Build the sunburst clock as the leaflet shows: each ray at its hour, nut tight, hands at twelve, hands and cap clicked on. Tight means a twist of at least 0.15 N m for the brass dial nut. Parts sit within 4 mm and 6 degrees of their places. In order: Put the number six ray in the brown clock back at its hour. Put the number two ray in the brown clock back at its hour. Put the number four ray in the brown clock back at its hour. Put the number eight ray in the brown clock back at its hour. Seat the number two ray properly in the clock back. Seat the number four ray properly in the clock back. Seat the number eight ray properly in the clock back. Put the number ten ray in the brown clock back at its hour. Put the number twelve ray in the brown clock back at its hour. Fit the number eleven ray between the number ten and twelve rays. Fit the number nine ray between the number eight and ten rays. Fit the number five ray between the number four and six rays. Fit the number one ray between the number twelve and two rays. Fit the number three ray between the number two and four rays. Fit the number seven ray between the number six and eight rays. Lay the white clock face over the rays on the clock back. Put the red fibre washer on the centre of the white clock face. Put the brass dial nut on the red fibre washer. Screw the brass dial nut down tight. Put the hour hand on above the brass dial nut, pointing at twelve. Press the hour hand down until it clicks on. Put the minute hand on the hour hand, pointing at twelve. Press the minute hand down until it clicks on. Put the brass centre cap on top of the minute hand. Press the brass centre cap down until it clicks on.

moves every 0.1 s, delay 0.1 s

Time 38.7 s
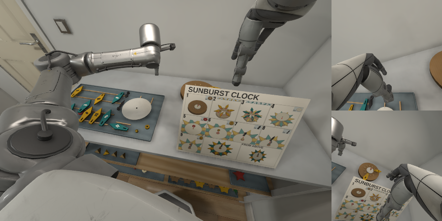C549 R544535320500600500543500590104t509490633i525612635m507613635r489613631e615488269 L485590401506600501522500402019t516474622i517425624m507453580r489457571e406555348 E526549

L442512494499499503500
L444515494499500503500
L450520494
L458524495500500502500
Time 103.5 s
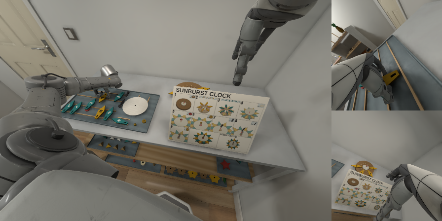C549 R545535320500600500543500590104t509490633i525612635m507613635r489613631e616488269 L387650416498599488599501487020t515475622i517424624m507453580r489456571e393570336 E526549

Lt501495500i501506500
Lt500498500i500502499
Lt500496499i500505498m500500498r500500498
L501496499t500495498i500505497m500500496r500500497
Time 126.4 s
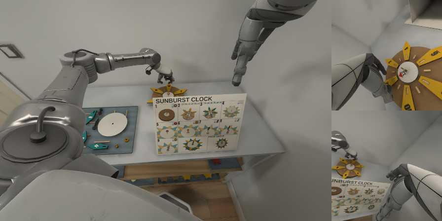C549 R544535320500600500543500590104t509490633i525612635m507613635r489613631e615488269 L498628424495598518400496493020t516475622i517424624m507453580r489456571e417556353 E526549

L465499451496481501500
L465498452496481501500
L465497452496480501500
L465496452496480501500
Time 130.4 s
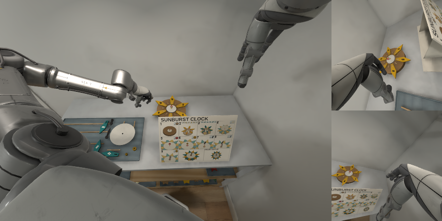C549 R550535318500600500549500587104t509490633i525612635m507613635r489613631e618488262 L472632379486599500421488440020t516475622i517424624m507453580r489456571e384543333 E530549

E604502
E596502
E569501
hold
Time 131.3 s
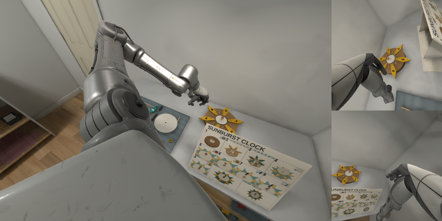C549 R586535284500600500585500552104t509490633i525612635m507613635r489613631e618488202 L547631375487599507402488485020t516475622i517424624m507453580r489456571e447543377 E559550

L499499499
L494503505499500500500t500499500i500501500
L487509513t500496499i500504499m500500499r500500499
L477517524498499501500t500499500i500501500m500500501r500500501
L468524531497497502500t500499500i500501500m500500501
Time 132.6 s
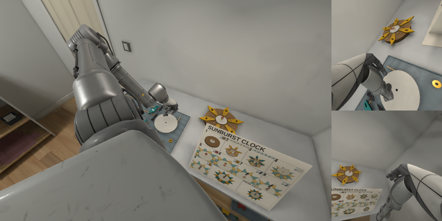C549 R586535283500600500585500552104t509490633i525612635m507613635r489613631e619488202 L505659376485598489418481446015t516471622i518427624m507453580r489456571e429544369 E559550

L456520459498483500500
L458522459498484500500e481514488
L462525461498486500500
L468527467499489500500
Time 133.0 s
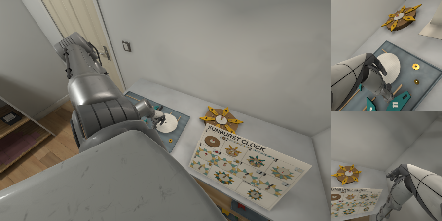C549 R586535284500600500585500552104t509490633i525612635m507613635r489613631e619488202 L486669359489598483433480428015t516472622i518427624m507453580r489456572e419548363 E559550

L479526478499493501500
L490521489499496501500
L496511495
hold
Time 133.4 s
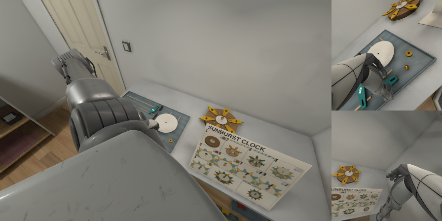C549 R586535284500600500585500552104t509490633i525612635m507613635r489613631e619488202 L479679351490598481441479422015t516472622i518427624m507453580r489456572e413559358 E559550

hold
hold
Lt500501500i500498500
Lt500502500
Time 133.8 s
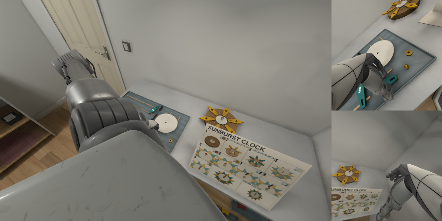C549 R586535284500600500585500552104t509490633i525612635m507613635r489613631e619488202 L479679351490598481441478422016t516472622i518427624m507453580r489456572e413559357 E559550

hold
hold
L500500499
L499506499501500499500
L497512498501500498500
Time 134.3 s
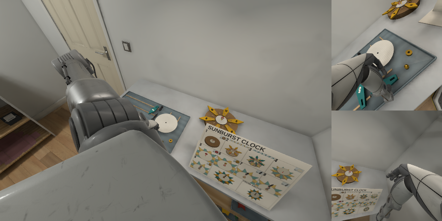C549 R586535284500600500585500552104t509490633i525612635m507613635r489613631e619488202 L479680351490598481441479422018t516473622i518425624m507453580r489456572e413560357 E559550

L496513498500500498500
L498510498
L499504499
Li499499500
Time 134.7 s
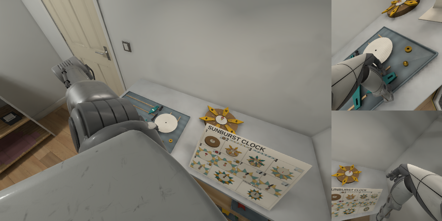C549 R586535284500600500585500552104t509490633i525612635m507613635r489613631e619488202 L478685351492598481440480422018t516473622i518427623m507453580r489456572e411565355 E559550

Li499498500
hold
L499500499t500498500i500501501
Lt501495500i500504501
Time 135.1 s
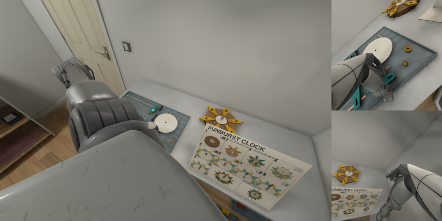C549 R586535284500600500585500552104t509490633i525612635m507613635r489613631e619488202 L478685351492598481440480422018t516473622i517426623m507453580r489456572e411565355 E559550

Lt501495500
Lt501495500i501505500
Lt500498499i500502499
Lt500496499i501505498m500500497r500500497
hold
L500495499t500495499m500500496r500500497
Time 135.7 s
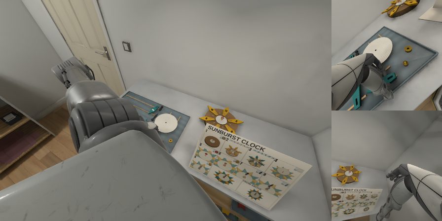C549 R586535284500600500585500552104t509490633i525612635m507613635r489613631e619488202 L478685351492598481440480422013t516470622i518429624m507453579r489456571e411565355 E559550

L500490499t500495499m500500497r500500497
L500487499t500495499m500500497r500500497
L500488498m500500497r500500497
L499493498m500500497r500499497
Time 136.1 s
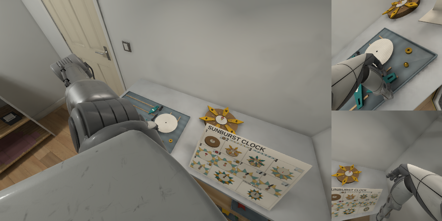C549 R586535284500600500585500552104t509490633i525612635m507613635r489613631e619488202 L478682351492598481440480422012t516470622i518430623m507453575r489456566e411562355 E559550

hold
Lm500499497r500499498
hold
L500497499
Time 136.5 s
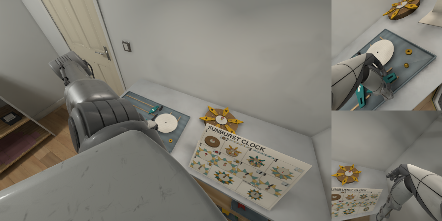C549 R586535284500600500585500552104t509490633i525612635m507613635r489613631e619488202 L478680351492598481440480422012t516470622i518430623m507452571r489455563e411560356 E559550

L501488500
L502477501r500499499e506476508
L509463507501503500500e514461515
L518453516501506500500
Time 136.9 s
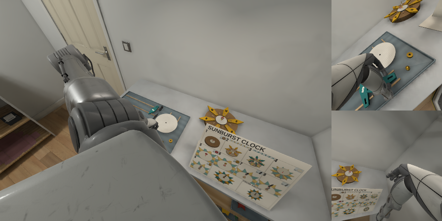C549 R586536284500600500585500552104t509490633i525612635m507613635r489613631e619488202 L479674352492598481440480423013t516470622i518430623m507452570r489454562e412555357 E559550

L529455525501509500500
L537462532501511500500
L542470538502513500500
L544476540502514500500
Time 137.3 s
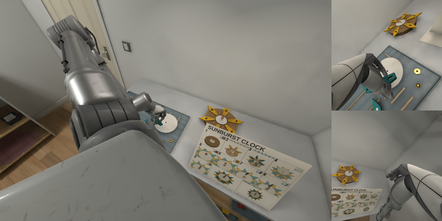C549 R586535284500600500585500552104t509490633i525612635m507613635r489613631e618488202 L492656364489598484429481432013t516469622i518430623m507452570r489454562e422536364 E559550

L546480540502514499500
L547483539503514499500
L548485538504515499500
L549486537503516499500
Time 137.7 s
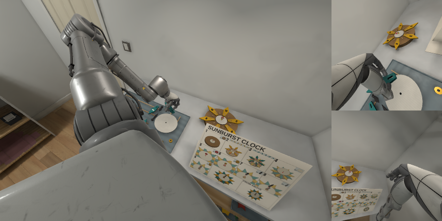C549 R586535284500600500585500552104t509490633i525612635m507613635r489613631e619488202 L512648382487599490416483448013t516470622i518430623m507452570r489454562e429537368 E559550

L550488536503516499500
L552489535504516499500
L554489531505517499500
L556490525505518498500
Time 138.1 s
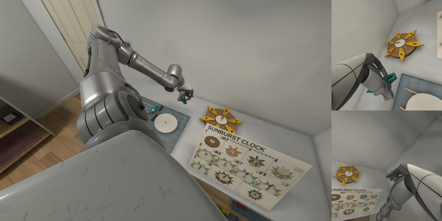C549 R586535284500600500585500552104t509490633i525612635m507613635r489613631e618488202 L535643399487599497406486470013t516469622i518430623m507452570r489454562e441545374 E559550

L559493514505519498500e548520513
L562496504505519497500
L562502495506516496500
L561510489506513496500
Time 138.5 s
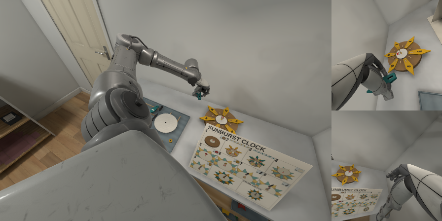C549 R586535283500600500585500552104t509490633i525612635m507613635r489613631e618488202 L561641405491599506400491497013t516469622i518430623m507452570r489454562e460553380 E559550

L559517489505509496500
L557522492505506495500
L554530495505504495500
L550537497504502496500
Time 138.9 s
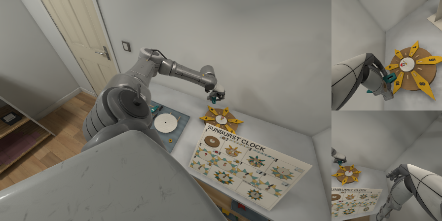C549 R585535283500600500585500552104t509490633i525612635m507613635r489613631e618488202 L588650402498599513401496510013t516469622i518430623m507452570r489454562e481566380 E559550

L539543498504501497500e550534481
L528546499503500497500
L515539499
L504529499502500499500
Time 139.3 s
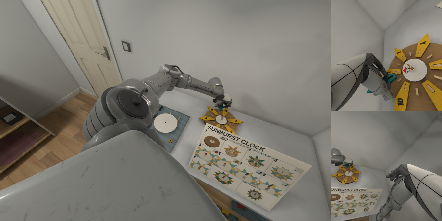C549 R585535283500600500585500552104t509490633i525612635m507613635r489613631e617488202 L604669402501599516401499511013t516469622i518430623m507452570r489454562e501580372 E559550

L498515499
hold
hold
hold
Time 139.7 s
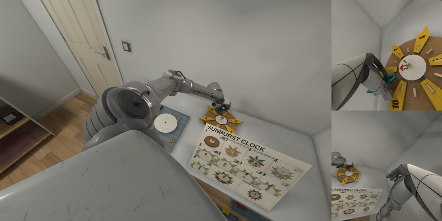C549 R585535283500600500585500552104t509490633i525612635m507613635r489613631e618488202 L605674403502598517401500512013t516469622i518430623m507452570r489454562e506585369 E559550

L499502498500497498500
L498505497499495496500
L498507496499496497500
L498507497
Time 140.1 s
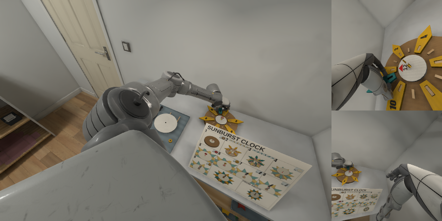C549 R585535284500600500585500552104t509490633i525612635m507613635r489613631e617488202 L604676402504599516400503507013t516469622i518430623m507452570r489454562e504587368 E559550

L499507498
L499507498
hold
hold
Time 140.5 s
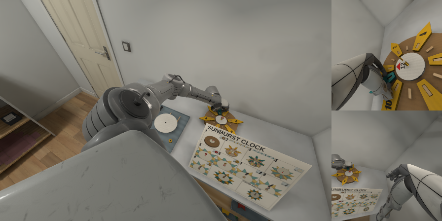C549 R585535283500600500585500552104t509490633i525612635m507613635r489613631e618488202 L605680402505599516400504506013t516469622i518430623m507452570r489454562e505590367 E559550

L498500498
hold
L499500498i500504499
Lt500499500i500501500
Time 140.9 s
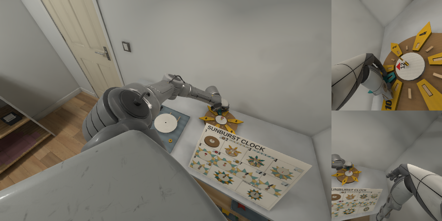C549 R585535284500600500585500552104t509490633i525612635m507613635r489613631e618488202 L605680403505599516400504506012t516469622i518429624m507452570r489454562e505590367 E559550

Lt500501500i501500500
Li500499500
Lt500502500
Li500499499
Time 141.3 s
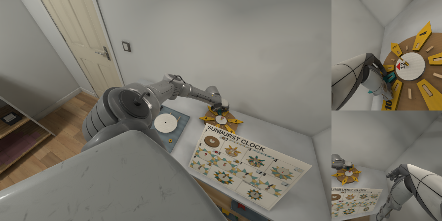C549 R585535284500600500585500552104t509490633i525612635m507613635r489613631e618488202 L605680403504599516400503506014t516470622i518428624m507452570r489454562e506590367 E559550

Lt499505500i500497499
Lt498509501i499494500m500501503r500501503
Lt498511501i499492501m500501506r500501505
Lt498512501i498491501m500500507r500502507
